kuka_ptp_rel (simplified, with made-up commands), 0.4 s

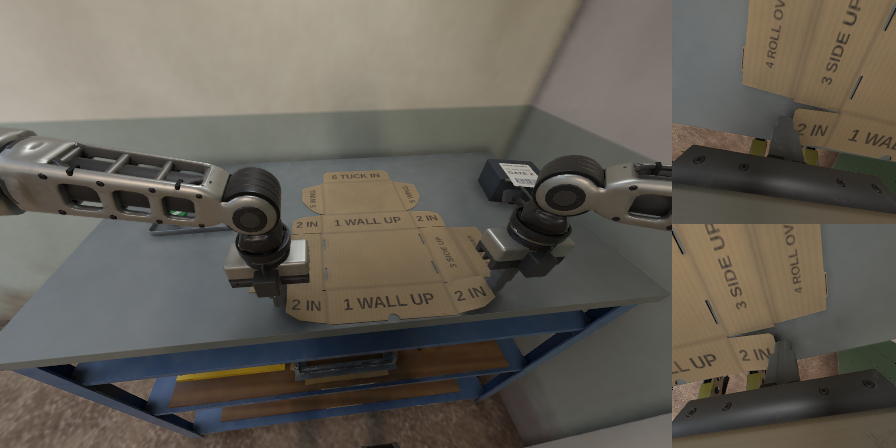R joints 110 75 -122 122 88 -78 46, 350 -322 31, 0 -1 -100, -1 -100 1, 0. L joints 99 27 -108 116 91 -74 87, 355 66 31, 0 0 -100, -1 -100 0, 0. Torso joints 369. Base. Camera 123 -7 408, 74 -7 -67, -10 -100 0

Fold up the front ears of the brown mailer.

R: PTP_REL {A1 1.88, A2 -3.45, A3 3.28, A4 1.72, A5 3.72, A6 -3.13, A7 4.51}
R: GRIP(0.3)
L: PTP_REL {A1 2.39, A2 0.30, A3 2.71, A4 0.55, A5 3.52, A6 -2.41, A7 0.30}
